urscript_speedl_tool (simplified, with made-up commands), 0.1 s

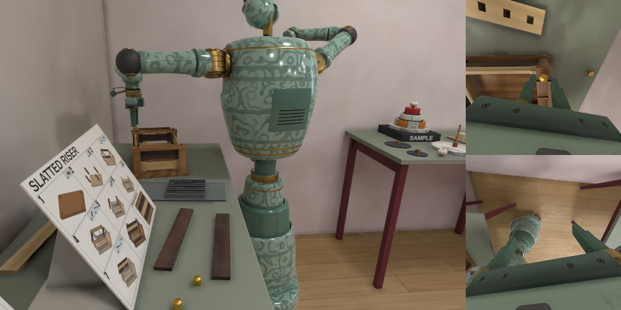R 313 113 1832, 1 100 0, 90 -1 43, 110. L -437 325 1435, 0 100 0, -5 0 100, 30. Base. Camera 485, 1 31 95, 100 -4 0

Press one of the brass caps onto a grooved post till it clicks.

right: speedl(in_tool([0.000, 0.000, 0.000, 0.00, 0.00, 0.00]), a=5)
right: rq_move(0)
left: speedl(in_tool([-0.002, 0.000, 0.010, 0.00, 0.00, 0.00]), a=5)
left: rq_move(241)
set_base([0.000, 0.000, 0.00])
